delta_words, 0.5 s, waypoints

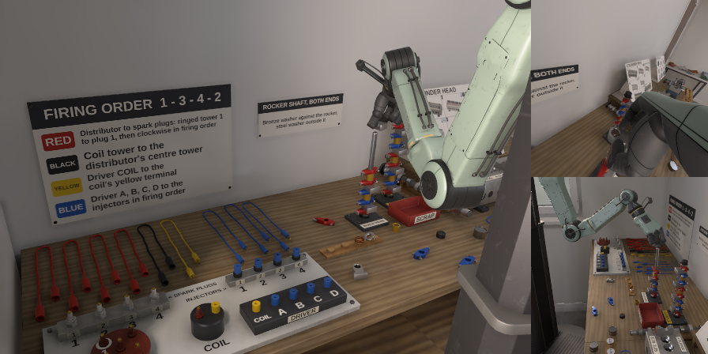R 335 388 1227, -26 94 24, 67 0 74, 10, tips 22 36 128, 24 75 131, 8 54 76, -13 52 67. Base. Camera 1501, 1 41 91, 100 -2 0

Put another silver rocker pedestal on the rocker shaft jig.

R right 6 up 1 near 7 tipaway 0 close 10t500506498i501492496m500500500r500500500 B500500500
